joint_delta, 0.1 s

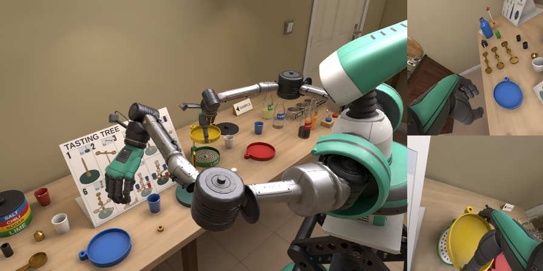R joints 102 16 -94 74 -121 98 -76, 625 -80 936, -1 2 -100, 66 -75 -2, 96, tips 16 -25 117, 21 115 119, 4 115 121, -12 111 120, -28 107 101. L joints 112 57 -93 84 62 -115 110, 547 431 1024, 0 0 -100, 5 -100 0, 30, tips 15 -24 124, 21 -69 125, 4 -70 125, -12 -70 121, -28 -72 109. Torso joints 213. Base. Camera 16 806 1556, 49 -71 -51, -83 -56 -3

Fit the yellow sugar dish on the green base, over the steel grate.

R493498495499495494506500t496516505i499480506m501490502r501493502l500502500 L500500500500500500500501t500501500m500500500r500500500l500500500 B500500500
